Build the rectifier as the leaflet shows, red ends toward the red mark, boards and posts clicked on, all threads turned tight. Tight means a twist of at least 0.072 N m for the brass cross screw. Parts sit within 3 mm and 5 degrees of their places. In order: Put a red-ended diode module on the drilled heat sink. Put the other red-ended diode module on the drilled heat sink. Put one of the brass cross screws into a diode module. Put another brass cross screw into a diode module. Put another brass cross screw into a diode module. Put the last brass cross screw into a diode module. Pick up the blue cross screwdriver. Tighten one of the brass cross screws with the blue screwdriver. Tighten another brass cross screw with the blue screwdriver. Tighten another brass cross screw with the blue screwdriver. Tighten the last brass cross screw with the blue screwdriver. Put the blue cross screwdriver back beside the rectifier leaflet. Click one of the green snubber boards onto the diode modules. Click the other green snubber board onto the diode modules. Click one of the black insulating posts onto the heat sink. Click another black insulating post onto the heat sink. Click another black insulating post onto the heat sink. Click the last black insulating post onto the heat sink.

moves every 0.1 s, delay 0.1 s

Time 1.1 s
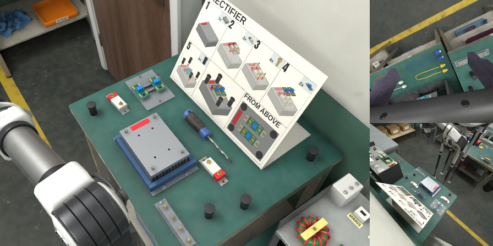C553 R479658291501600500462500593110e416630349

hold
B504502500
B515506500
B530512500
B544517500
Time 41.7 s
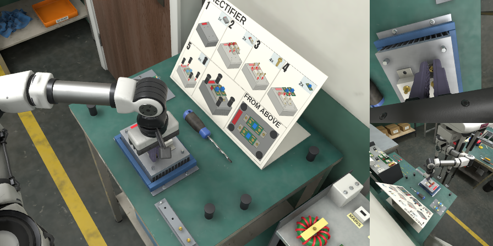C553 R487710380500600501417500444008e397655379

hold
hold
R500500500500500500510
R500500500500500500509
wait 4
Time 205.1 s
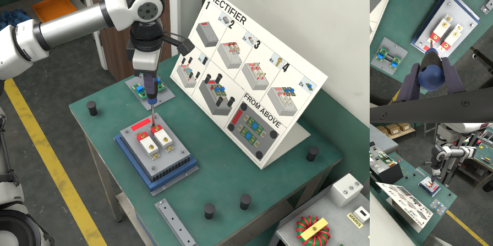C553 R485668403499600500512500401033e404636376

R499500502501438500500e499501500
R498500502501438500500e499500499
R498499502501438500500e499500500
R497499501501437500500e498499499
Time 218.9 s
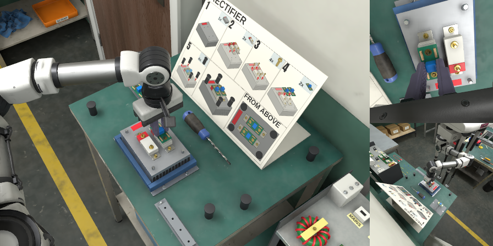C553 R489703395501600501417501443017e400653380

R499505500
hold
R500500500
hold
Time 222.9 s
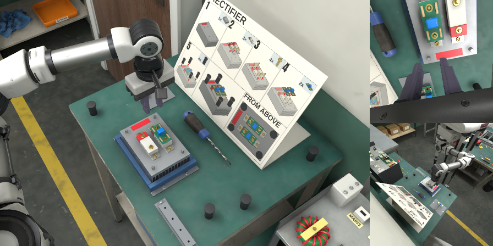C553 R483697412500600500419500442028e400651380

R480506557
R481512555501499500500
R482520553501499500500
R484526545
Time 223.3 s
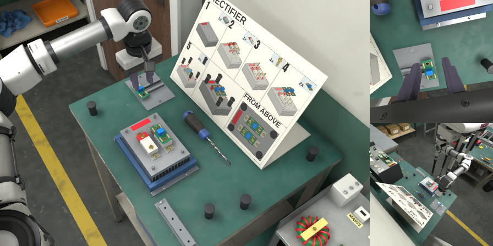C553 R475700434501600499420500440034e402654381

R489531533501499500500
R493531520
R498525509
R499516503
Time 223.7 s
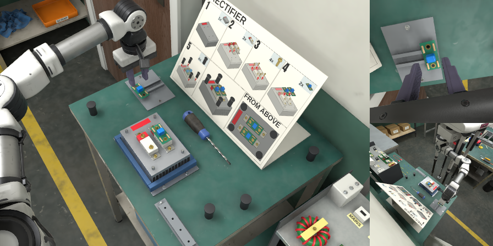C553 R471712446501600500420500440034e406661384

R500508501
hold
R500501500
hold
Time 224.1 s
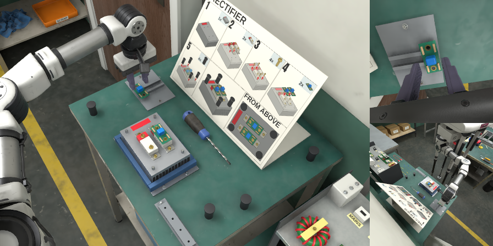C553 R471714447501600500420501440034e406662384

hold
R500506500500499501500
R501512500
R501514500500499500500
R501511500
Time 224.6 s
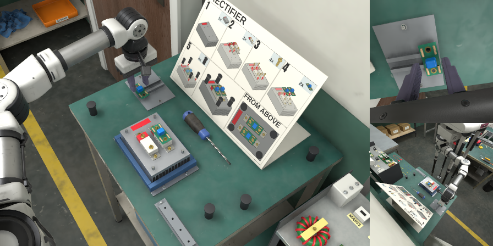C553 R471717447500600500421500439034e406663384

R500506500
hold
hold
R500500500500500500475
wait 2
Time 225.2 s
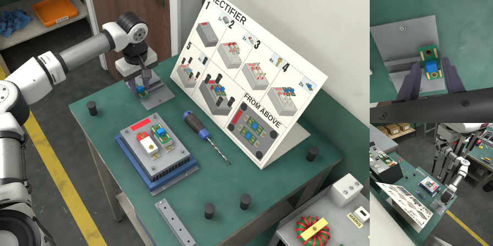C553 R471720447500600500421500438034e406665384

hold
hold
hold
hold
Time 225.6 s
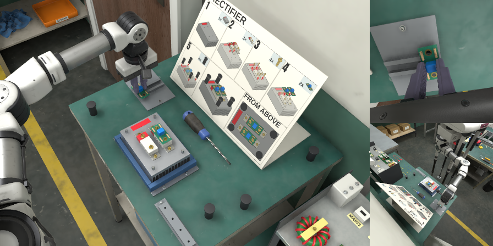C553 R471720447500600500421500438017e406665384

hold
R500493500
R500484499
R500473496
R501466491
R503463480
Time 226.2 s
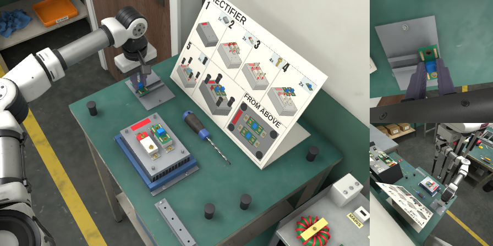C553 R471714446500600500421501438017e406662384

R506464468500501500500
R507470457
R508477451499502500500
R509484447499502500500
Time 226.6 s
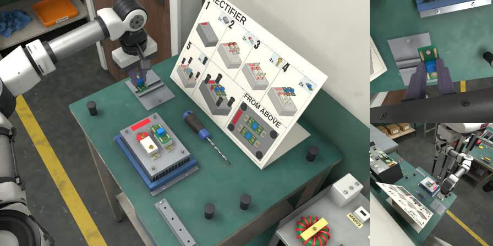C553 R473700434500600501421501439017e401654381

R510489445499502500500
R510494444
R509498445499501500500
R509502447499502500500
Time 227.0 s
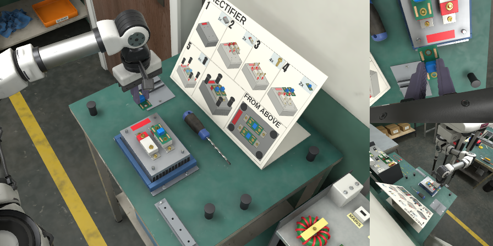C553 R477695410500600501419501441017e394650376

R508504451
R507507460499501500500
R506510470
R504512483
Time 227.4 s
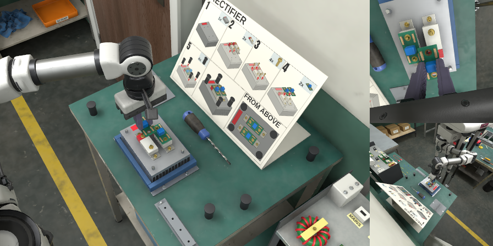C553 R480697392500600501418500443017e392649375

R501512493
R500509499
hold
hold
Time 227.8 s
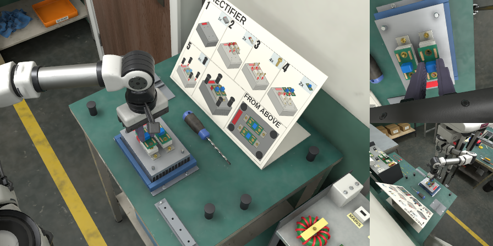C553 R481701389500600500418500443017e392651376

hold
R500501501
R500503501
R500504500501501500500
R500505500
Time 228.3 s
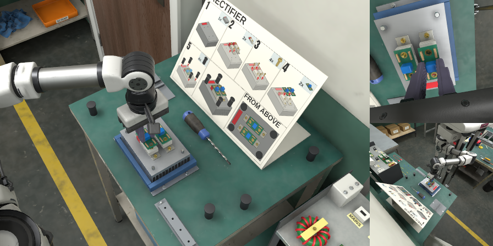C553 R481702389500600500418500443017e392651376

R500504500500500500500
R500504500
R500504500
R500506500
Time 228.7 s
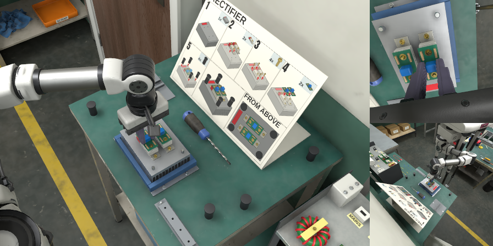C553 R481703389500600501418500443017e392652376

R500500500
hold
hold
hold
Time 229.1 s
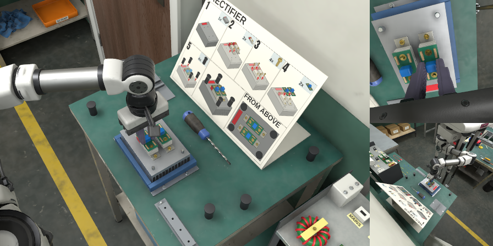C553 R481704389500600501418500443017e392652376

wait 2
R500503500
R500505500
R500507500
R500509500
hold
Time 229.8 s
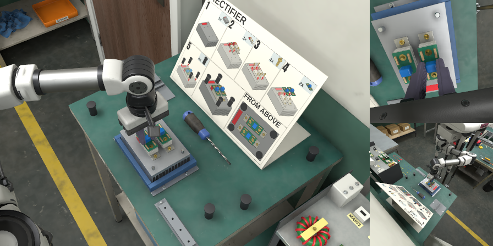C553 R481704389500600501418501443017e392652376

hold
R500505500
R500502500
R500500500
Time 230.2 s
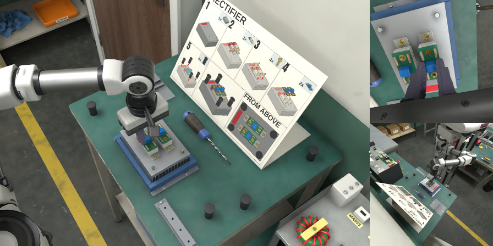C553 R481704389500600501418500443017e392653376

R500498500
hold
hold
R500500500
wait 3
R500500500500500500511
hold
hold
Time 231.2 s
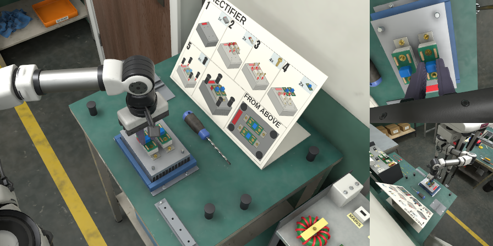C553 R481704389500600501418500443017e392652376

hold
hold
hold
R500497500
R500490500
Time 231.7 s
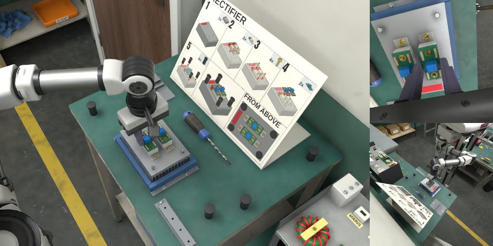C553 R481704389500600501418500443028e392652376

R502485498
R507485492
R514488485
R521492477
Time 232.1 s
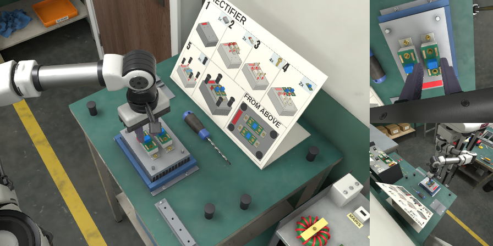C553 R482698387500600501418500443028e393650376

R527495471500500500515
R533497466
R536498462
R537501461
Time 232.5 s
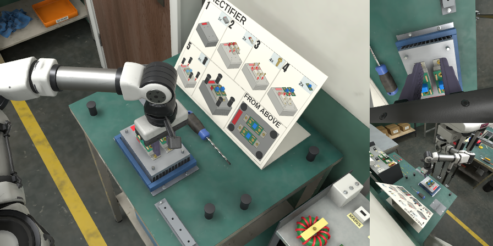C553 R494696375500600501418500443028e402646379

R537504461
R536507461
R535511462
R533516464
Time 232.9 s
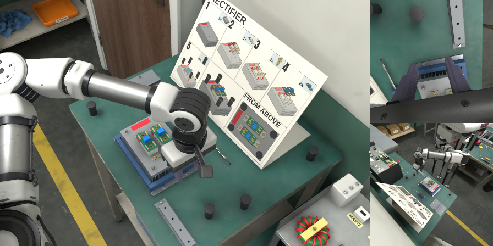C553 R509698360500600501418500443043e419643383

R528520469
R520524478
R512524487
R505519494
